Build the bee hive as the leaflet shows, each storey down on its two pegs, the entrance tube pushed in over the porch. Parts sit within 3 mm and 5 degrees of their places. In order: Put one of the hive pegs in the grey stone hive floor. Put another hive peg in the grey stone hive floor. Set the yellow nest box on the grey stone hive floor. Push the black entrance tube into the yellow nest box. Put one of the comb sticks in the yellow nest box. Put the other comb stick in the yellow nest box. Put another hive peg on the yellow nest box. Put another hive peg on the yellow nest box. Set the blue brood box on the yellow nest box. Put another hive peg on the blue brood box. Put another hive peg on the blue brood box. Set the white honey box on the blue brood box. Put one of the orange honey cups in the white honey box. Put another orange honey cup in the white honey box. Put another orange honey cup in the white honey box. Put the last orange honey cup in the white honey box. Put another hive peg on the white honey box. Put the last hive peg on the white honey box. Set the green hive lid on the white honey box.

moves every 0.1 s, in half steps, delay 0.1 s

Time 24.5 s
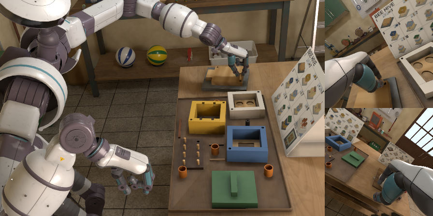C535 R465692433500600500600500492018t521532654i523584655m509555593e360710397 L572738658512599499401512497000t522453653i525429655m509445579e439653706

hold
hold
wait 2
L500502500
L502504499501500502500
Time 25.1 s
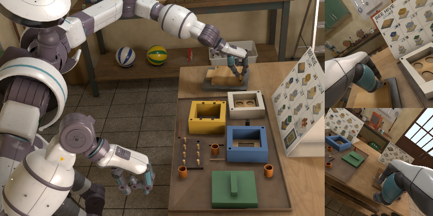C535 R465692433500600500600500492018t521532654i523584655m509555593e360710397 L572739658513599499401513497000t522453653i525429655m509445579e439653706

L503504500501498504500
L503504500e508490494
L501506502500500503500
L500506500501500504500
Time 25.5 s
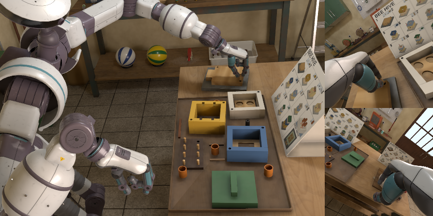C535 R465692433500600500600500492018t521532654i523584655m509555593e360710397 L572740658511599499401511496000t522453653i525429655m509445579e441652705

L500506500
L500508500
L500510500
L500510500
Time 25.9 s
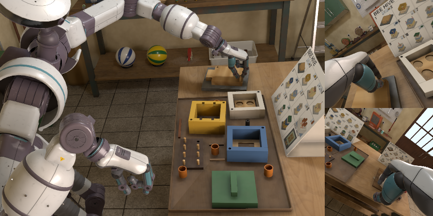C535 R465692433500600500600500492018t521532654i523584655m509555593e360710397 L572741658510600499401509496000t522453653i525429655m509445579e441652705

L500510500
L500510500
L500510500i501509497
L499512498i501508497
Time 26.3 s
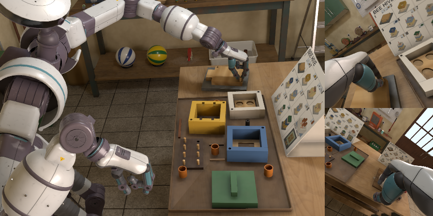C535 R465692433500600500600500492018t521532654i523584655m509555593e360710397 L572743659510600499401510496000t523450652i525431654m509445579e442653705

L500500500
L502496496
hold
Lt500496499
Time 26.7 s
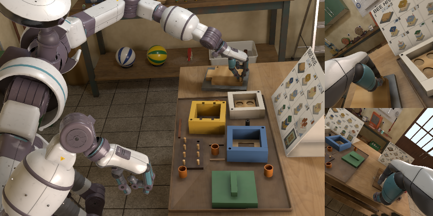C535 R465692434500600500600500492018t521532654i523584655m509555593e360710397 L572744659509600500401509496000t523448651i525433653m509445579e442653705

hold
L500498493
L500500500500500500500
hold
